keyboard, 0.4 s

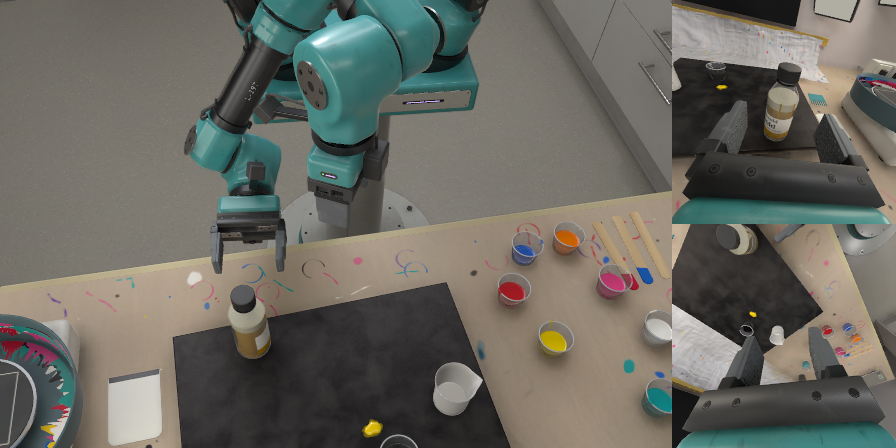R 7 596 493, 0 100 -1, 33 1 94, 57. L -135 806 539, 4 7 -100, -100 -1 -4, 83. Camera 957, 0 80 60, 100 0 0

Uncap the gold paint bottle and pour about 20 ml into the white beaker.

R> e14 L> f7 s15
